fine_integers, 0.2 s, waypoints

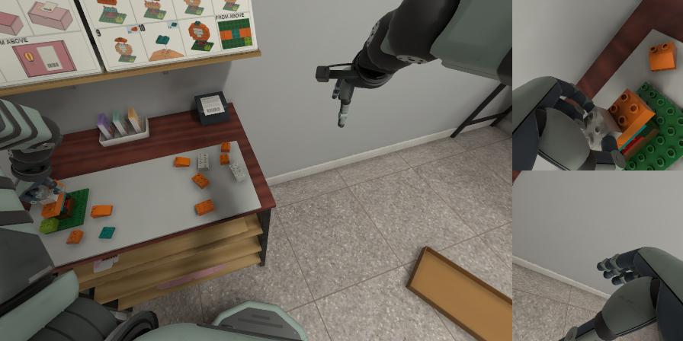R 549 -117 1104, 0 0 -100, 100 0 0, 81, tips 13 -10 103, 18 89 104, 3 90 105, -11 90 102. L 353 611 883, 3 -6 -100, 44 -89 7, 17, tips 14 -19 90, 14 -59 91, 5 -38 53, -8 -36 47. Base. Camera 127 9 1399, 60 8 -79, 14 -99 0
54935,-11727,110370,-22203,-22205,10,8060,1252,-1033,10330,1775,8897,10428,330,8961,10529,-1055,8988,10218,35274,61107,88308,29970,6999,197,1684,1446,-1892,9034,1438,-5859,9125,531,-3812,5301,-815,-3563,4673,0,0,0

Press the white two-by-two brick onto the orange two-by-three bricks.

54954,-11620,110408,-22210,-22212,10,8060,1251,-1032,10330,1776,8897,10428,329,8961,10529,-1056,8988,10219,35299,61175,88285,29895,6861,131,1693,1446,-1792,9034,1438,-5959,9125,534,-3809,5301,-810,-3474,4754,28,21,-9
